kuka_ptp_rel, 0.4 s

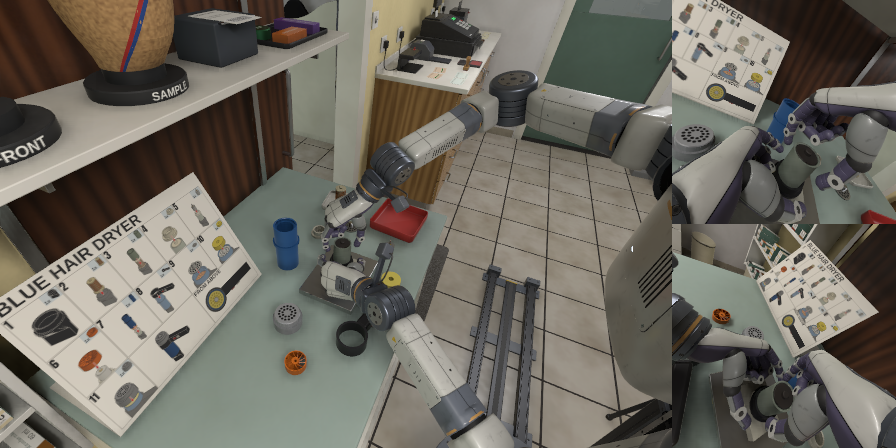R joints 85 38 -104 94 68 -39 26, 600 -95 121, 0 0 -100, 76 65 -1, 36, tips 15 11 124, 15 82 125, 6 43 74, -10 41 66, -21 39 60. L joints 15 2 -34 90 2 -32 82, 596 -85 83, 31 -84 -44, -94 -34 0, 51, tips 15 -2 124, 15 -92 125, 7 -44 74, -10 -40 66, -21 -39 59. Torso joints 800. Base. Camera 364 458 688, 32 -70 -64, -90 -44 3

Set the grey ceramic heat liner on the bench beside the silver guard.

R: PTP_REL {A1 0.00, A2 0.04, A3 0.00, A4 -0.01, A5 0.05, A6 0.03, A7 -0.07}
L: PTP_REL {A1 0.28, A2 -1.32, A3 0.04, A4 -1.65, A5 -0.91, A6 0.66, A7 -0.05}
L: GRIP(51.3)
